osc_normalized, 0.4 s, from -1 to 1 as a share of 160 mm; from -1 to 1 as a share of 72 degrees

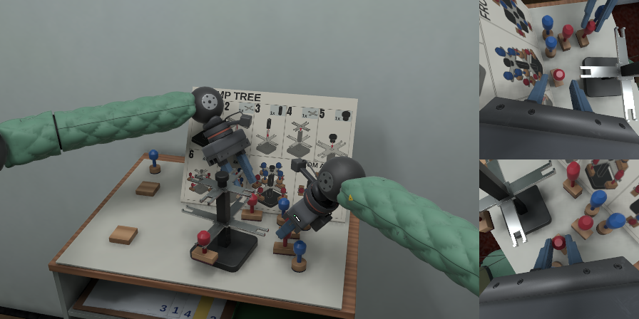R 811 -131 72, 18 55 -82, 95 -31 0, 25. L 915 10 101, -18 -54 -82, -95 31 0, 43. Camera -49 -377 726, 81 34 -48, 37 -93 -1

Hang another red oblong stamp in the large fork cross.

[-0.003, -0.006, 0.131, 0.001, 0.002, 0.077, 1.00, 0.000, -0.001, 0.000, 0.000, 0.000, 0.000, 0.22]
